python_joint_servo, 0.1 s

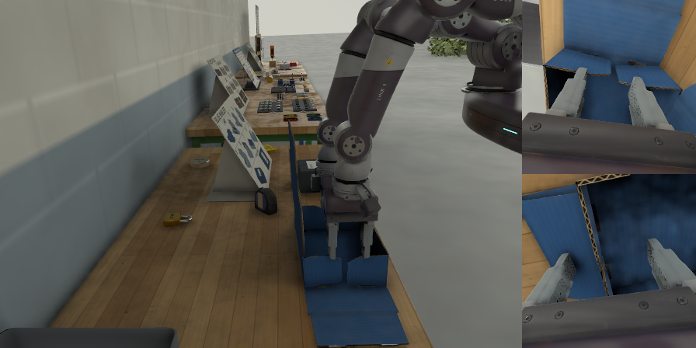R joints -11 63 15 84 21 17 -9, 475 -87 39, 2 11 -99, 1 99 11, 94. L joints -7 55 17 89 -1 20 -83, 473 141 83, 0 0 -100, 100 0 0, 55. Torso joints 815. Base. Camera 629 848 505, 1 -94 -34, -100 0 -4
right.servo_j([-0.188, 1.097, 0.271, 1.468, 0.367, 0.288, -0.157])
right.gripper.move(0.094)
left.servo_j([-0.117, 0.953, 0.292, 1.545, -0.009, 0.357, -1.448])
left.gripper.move(0.055)
torso.move(0.815)
base.move(0.000, 0.000, 0.000)

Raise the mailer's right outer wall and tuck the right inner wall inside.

right.servo_j([-0.165, 1.026, 0.294, 1.500, 0.441, 0.308, -0.249])
left.servo_j([-0.114, 0.978, 0.289, 1.523, -0.005, 0.363, -1.453])
left.gripper.move(0.056)
torso.move(0.814)
